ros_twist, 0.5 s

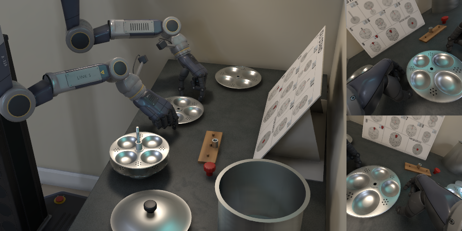R 439 96 17, 5 27 -96, 99 -17 0, 34, tips 15 13 124, 15 81 125, 6 43 74, -10 40 66, -21 39 59. L 469 278 16, -4 -27 -96, -99 17 0, 33, tips 15 -14 124, 15 -80 125, 7 -44 74, -10 -40 66, -21 -39 60. Base. Camera 898 -1080 884, -29 78 -55, 94 33 -3

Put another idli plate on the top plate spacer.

right_twist: {linear: {x: 0.003, y: 0.018, z: -0.001}, angular: {x: 0.00, y: 0.00, z: 0.00}}
right_gripper: {position: 0.034}
right_thumb: {thumb_x: 0.000, thumb_y: 0.000, thumb_z: 0.000}
right_index: {index_x: 0.000, index_y: 0.000, index_z: 0.000}
right_middle: {middle_x: 0.000, middle_y: 0.000, middle_z: 0.000}
right_ring: {ring_x: 0.000, ring_y: 0.000, ring_z: 0.000}
right_little: {little_x: 0.000, little_y: 0.000, little_z: 0.000}
left_twist: {linear: {x: -0.006, y: -0.027, z: 0.001}, angular: {x: 0.00, y: 0.00, z: 0.00}}
left_gripper: {position: 0.034}
left_thumb: {thumb_x: 0.000, thumb_y: 0.000, thumb_z: 0.000}
left_index: {index_x: 0.000, index_y: 0.000, index_z: 0.000}
left_middle: {middle_x: 0.000, middle_y: 0.000, middle_z: 0.000}
left_ring: {ring_x: 0.000, ring_y: 0.000, ring_z: 0.000}
left_little: {little_x: 0.000, little_y: 0.000, little_z: 0.000}
cmd_vel: {linear: {x: 0.000, y: 0.000}, angular: {z: 0.000}}
